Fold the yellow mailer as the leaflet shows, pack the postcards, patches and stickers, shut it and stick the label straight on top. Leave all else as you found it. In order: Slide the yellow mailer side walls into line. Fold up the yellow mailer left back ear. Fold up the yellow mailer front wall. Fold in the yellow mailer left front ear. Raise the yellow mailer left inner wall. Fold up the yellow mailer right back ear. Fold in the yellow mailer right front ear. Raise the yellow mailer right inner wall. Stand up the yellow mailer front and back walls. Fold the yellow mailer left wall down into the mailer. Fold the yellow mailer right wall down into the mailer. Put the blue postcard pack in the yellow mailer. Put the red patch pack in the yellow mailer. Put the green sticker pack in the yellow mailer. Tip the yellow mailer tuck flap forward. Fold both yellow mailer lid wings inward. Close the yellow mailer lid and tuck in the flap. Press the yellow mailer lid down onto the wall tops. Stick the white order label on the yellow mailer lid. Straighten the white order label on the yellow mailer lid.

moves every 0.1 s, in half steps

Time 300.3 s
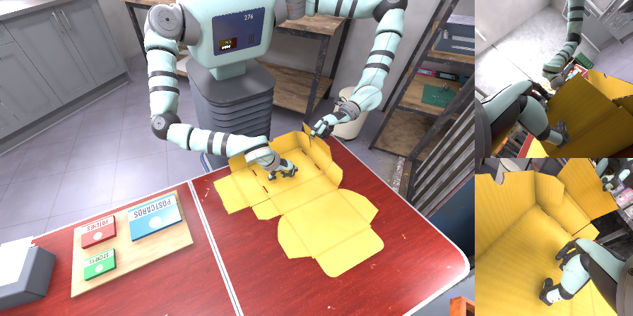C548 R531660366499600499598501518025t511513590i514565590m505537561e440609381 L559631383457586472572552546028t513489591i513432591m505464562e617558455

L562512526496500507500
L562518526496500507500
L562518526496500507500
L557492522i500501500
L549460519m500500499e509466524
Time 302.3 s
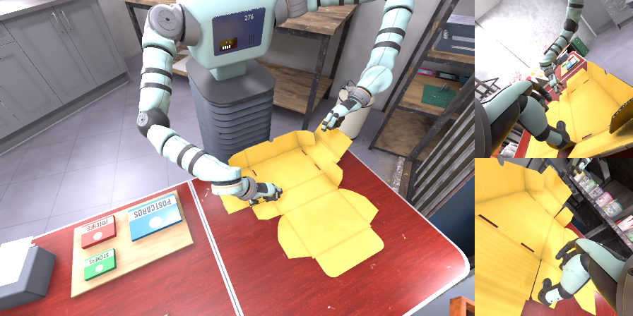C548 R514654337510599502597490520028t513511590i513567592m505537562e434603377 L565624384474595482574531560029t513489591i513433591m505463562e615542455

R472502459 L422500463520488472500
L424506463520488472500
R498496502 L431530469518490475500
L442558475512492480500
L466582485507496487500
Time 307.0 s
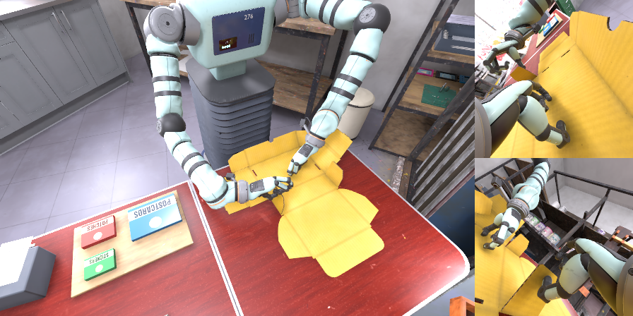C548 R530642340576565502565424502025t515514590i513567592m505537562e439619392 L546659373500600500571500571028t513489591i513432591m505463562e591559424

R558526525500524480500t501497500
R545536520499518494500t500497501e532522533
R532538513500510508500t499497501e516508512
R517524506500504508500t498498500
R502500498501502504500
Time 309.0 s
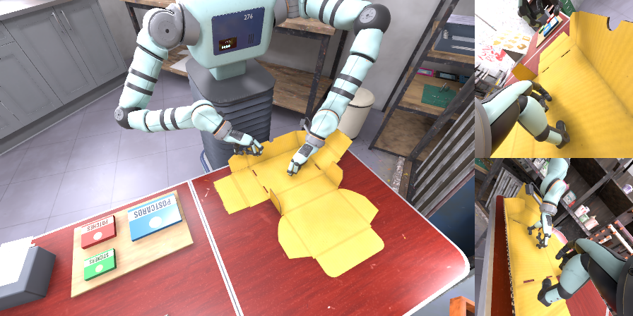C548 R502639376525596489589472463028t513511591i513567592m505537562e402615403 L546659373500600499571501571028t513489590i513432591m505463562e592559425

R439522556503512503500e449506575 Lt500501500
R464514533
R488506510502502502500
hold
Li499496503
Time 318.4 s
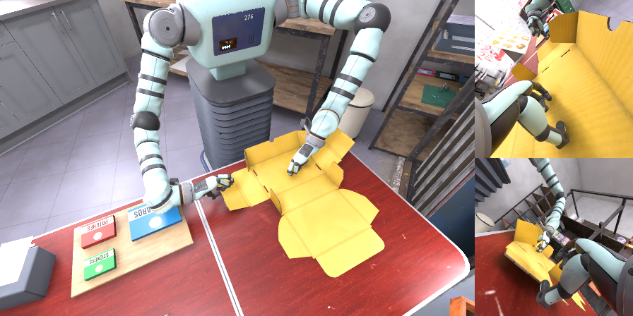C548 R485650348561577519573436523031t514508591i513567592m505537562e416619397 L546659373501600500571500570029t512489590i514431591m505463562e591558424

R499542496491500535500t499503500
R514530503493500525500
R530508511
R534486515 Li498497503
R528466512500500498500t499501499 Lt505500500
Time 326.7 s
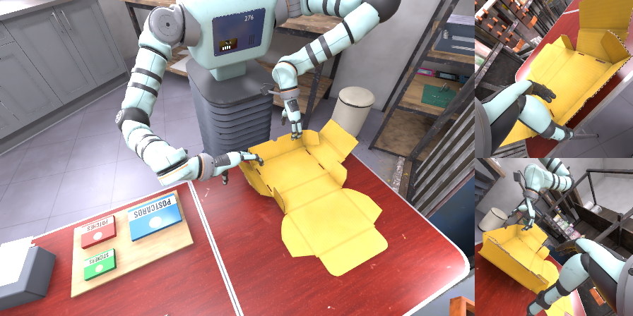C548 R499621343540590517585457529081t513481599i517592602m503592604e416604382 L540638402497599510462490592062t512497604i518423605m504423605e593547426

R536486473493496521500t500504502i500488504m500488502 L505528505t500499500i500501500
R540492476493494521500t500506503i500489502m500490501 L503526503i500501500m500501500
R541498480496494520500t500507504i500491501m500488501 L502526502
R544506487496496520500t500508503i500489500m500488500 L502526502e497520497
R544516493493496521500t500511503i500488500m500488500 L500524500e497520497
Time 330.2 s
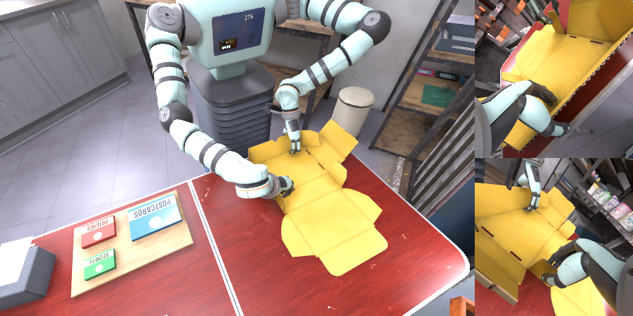C548 R524645339500600509591496541017t513525605i518554605m503554605e453596374 L542655400493598516463483591044t513489604i517433605m503432605e595563427

Rt500505500i500495500m500495500 L504512501517500506500i501504501m500504501
R502498502t500505500i500495500m500495500 L502512500517500506500i500504501m500504501
Rt500505500i500495500m500495500 L502512500517500506500i500504501m500504501
Rt500506500i500495500m500495500 L502512500517500506500m500504500
R499496504t500506500i500495500m500495500 L502512502517500506500i500503501m500504500
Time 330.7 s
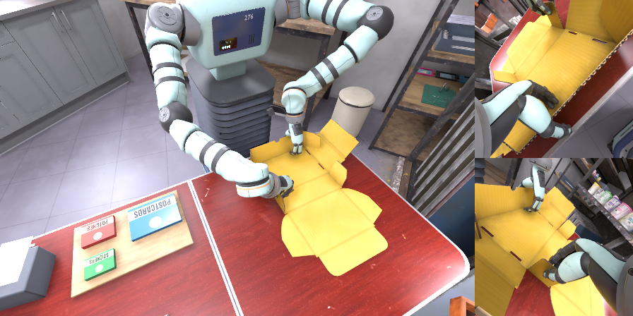C548 R524645339499600509591497541002t513532605i518546606m503546605e453596374 L543654398488595529464469588040t513492604i518439604m503440605e595560427

R499496504498500500500t500504498i500497499m500499499 L502514502517500506500m500504500
R498496510487500503500t501515494i499491496m500496497 L502514502515500505500i500502501m500504500e491502494
R497496522476500509500t503525487i499485492m501493495 L502512500515500505500i500501502m500504501
R496494528469500512500t504528485i498483491m501491495 L502512498515500505500i500501502m500503501
R494494529467502511500i500483491 L502514498515500505500i500502501m500504501
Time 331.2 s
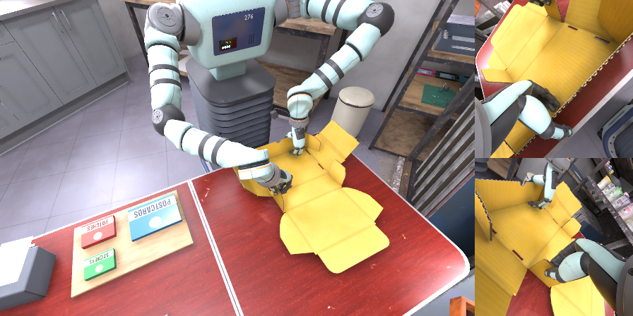C548 R523644343494600492591509541000t512535604i515545605m504545605e446599374 L543655397483590540466457584034t512494604i517448605m503447605e594558426

R493496531467502509500i501482491m500491496 L504514499516500503500i500503501m500504501
R493498531468502507500 L505514497516500503500i500503501m500504501
R491502533467502499500 L505516495513500505500i500504500m500505500
R489506532469500491500 L503516497511500504500i500505500m500505500
R493502525481500492500 L502514498510500502500i500504500m500505500
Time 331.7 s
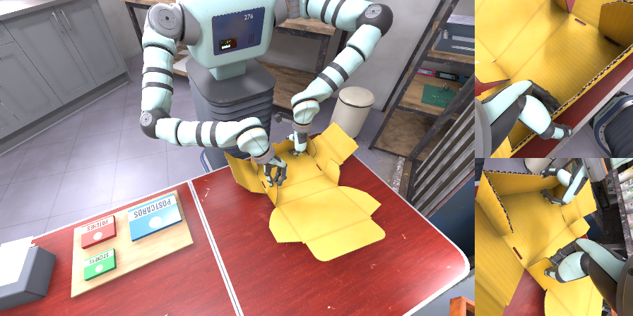C548 R521644349493592461592521533000t513535604i518545605m504544605e434604378 L543655396479584549469446578027t512494604i517454605m504455605e594559426

R496504511494500499500 Li500505500m499500500
Lt501487500i500503498m500503498
R502504500
hold
hold
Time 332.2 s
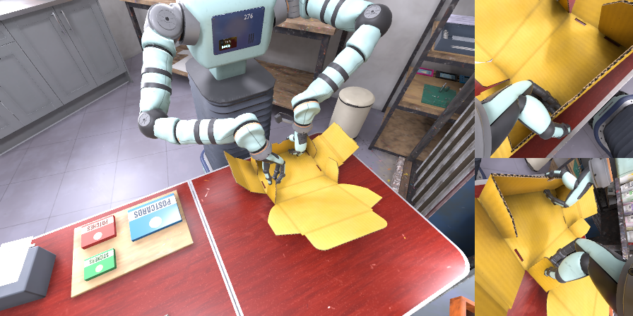C548 R520644351494591458592521532000t513535604i518545605m504544605e433605378 L543655396479584550469446578023t512491604i517457604m503455605e593560426

hold
R484500507508510502500
R470500514513520505500
R474506525498516500500
R483512533477506493500
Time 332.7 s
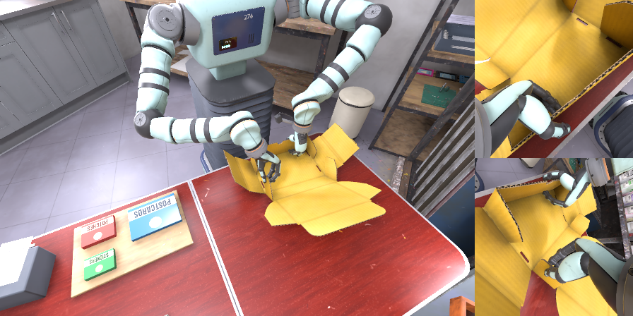C548 R516644353490591460595521524000t512534604i518544605m504544604e429605380 L544655395479584550469446578023t512491603i517457604m503454605e594559426

R486518536468500489500t505528485
R489524532468498487500
R488524526476492480500
R490524520483486476500
R489524514485482474500
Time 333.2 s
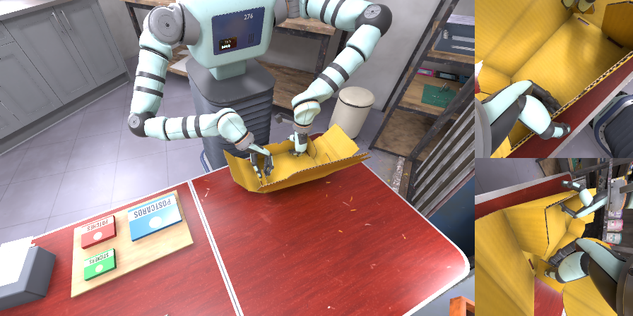C548 R514647360508578438597509524000t512534604i518544605m504543604e417614391 L544655395479584550469446578023t512491603i517457604m503454605e593560426

R489524512487482473500
R492528510485482476500
R492532507484486480500
R495524503490492490500
hold
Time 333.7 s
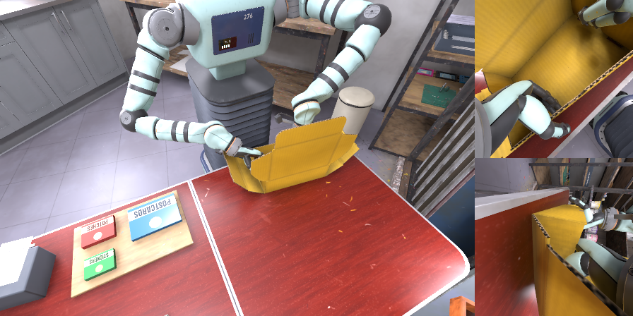C548 R512652363532565431593494537000t512535604i519544605m504544604e407616399 L544655395479584550469446578023t512491603i517457604m503454605e593560426

hold
R499508496502500500500t507527486i498481490 L502512502t501493500i500501500m500502499
L502508502t500498500m500501500
L502506502t500501500i500499500m500499500
L502504502t500502500i500499500m500499500
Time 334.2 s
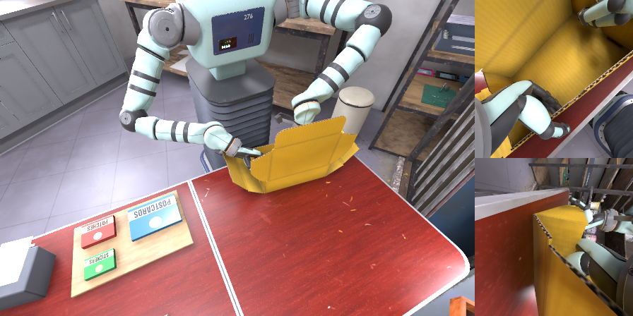C548 R512652363533564431592494538000t512535604i516545605m503545604e407616400 L544655395479584550469445578024t512491603i518456604m503453605e593559426

L502502502504498501500t500503500i500498500m500498500
L502498502502500500500t500503500i500497500m500497500
L499482506495510497500t500506500i500492500m500492500
L496462509485518495500t500507500i500483500m500485499
L496452509479522493500t500503501i500483501m500485500
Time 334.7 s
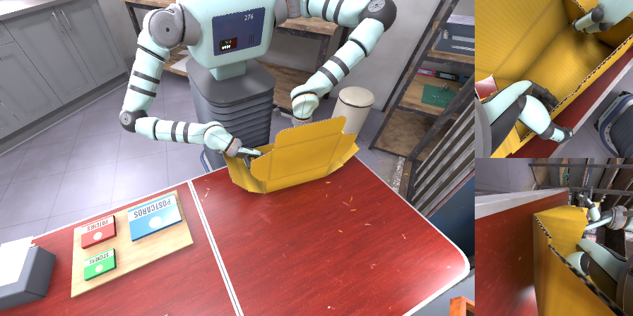C548 R512652363533565431592494538000t512535604i516545605m503545604e407616400 L543651396484587547473451583038t512497603i518447605m503445605e594556427

L498448510475522495500t500498501m500489500
R499508496 L502448511470520496500t500494501
L506452509468518495500t501493500i500498500
L510456508468518497500t501494500
L518460510469520500500t500495500i500499500
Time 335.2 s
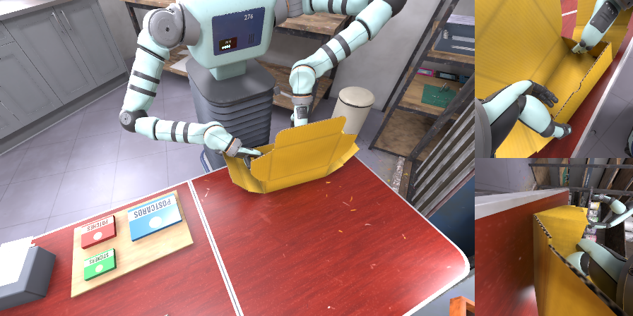C548 R512652363533565431592494538000t512535604i516545605m503545605e407616400 L545637398497598519490481598044t513491604i518435605m503434605e601548433

L530464513469522502500t500495500
L540470513471522502500e555498567
L548476512472524504500e558498582
L553480511474526507500e559500597
L556480514474526507500e550502603
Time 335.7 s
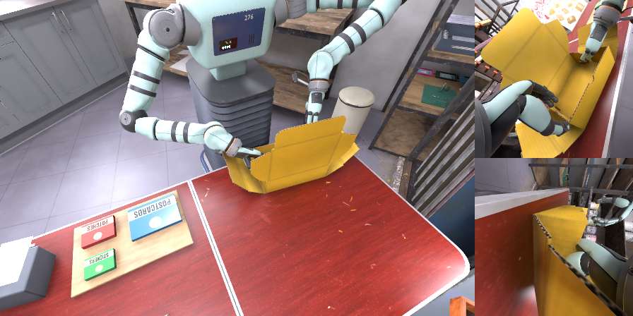C548 R512652363533565431592494538000t512535604i516545605m503545605e407616400 L556630400496600495511506599040t513487604i518435605m503434605e616547454

L556480514474526507500
L557480512474526507500
L557482510474526509500
L556484508472526508500
L554490505474524509500
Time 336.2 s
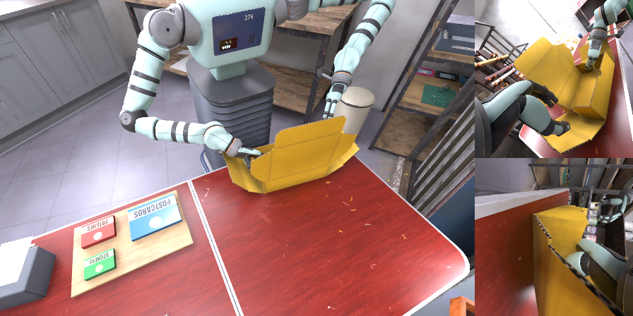C548 R512652363533565431592494538000t512535604i516545605m503545605e407616399 L572624403484594470536534587040t513487604i518434605m503434605e623549483

L548498504479522510500
L543504501484518509500
L539506498484516507500
L547510492481518510500
L558518488478522516500
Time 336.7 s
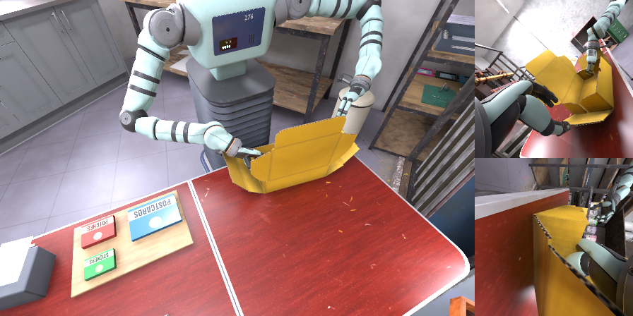C548 R512652363533565431592494538000t512535604i516545605m503545605e407616399 L585626403470587460549550572040t513487604i518434605m503434605e622570501

L565526485477522520500
L565532483477522520500
L560538480477524520500
Rt507526486i500480489 L554544479480526518500
L529556480484524515500
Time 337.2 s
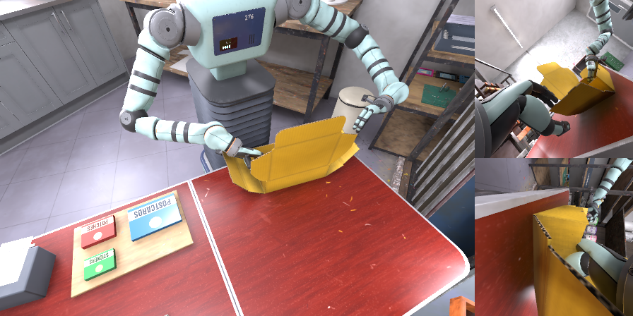C548 R513652363533565431592494538000t512535604i516545605m503545605e407616399 L600635399448572453552570549040t513487604i518434605m503434605e616593493

L498568481489520512500
L488550487494512507500
L491518494
L495500497500500500500
L496496499500500500500
hold
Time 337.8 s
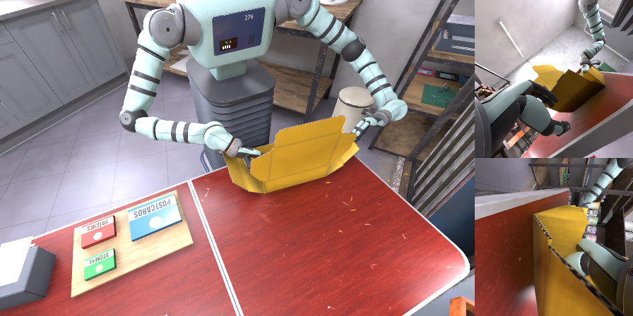C548 R513652363533565431592494538000t512535604i517545605m503545605e407616399 L600645397439566455552576539040t513487604i518434605m503434605e611601480

hold
L498498500
hold
hold
L497498497
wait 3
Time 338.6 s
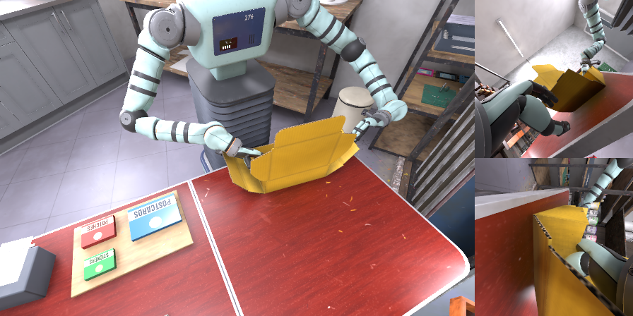C548 R513652363533565431592494538000t512535604i517545605m503545605e407616399 L600646397440566455552575539040t513487604i518434605m503434605e611601480

L475494491497508503500
L453492480497516505500
L446488476497520503500
L445482478497520503500
L445478482500520502500
